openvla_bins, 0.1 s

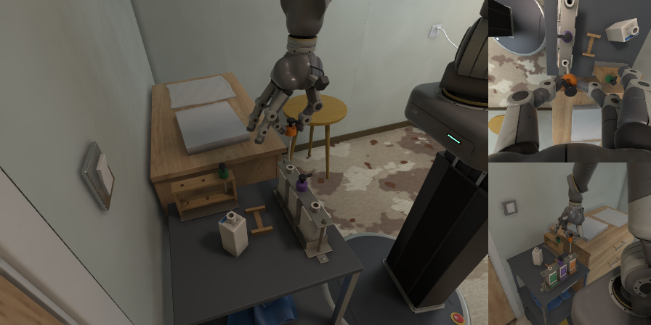R 118 -95 652, -1 80 60, -95 18 -25, 24, tips 0 -25 175, 30 95 176, 0 23 177, -30 95 176. Base. Camera 1461, -7 -78 -62

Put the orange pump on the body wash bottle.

129 129 128 128 128 128 17 128 128 128 128 128 128 128 128 128 128 128 128 128 128 128
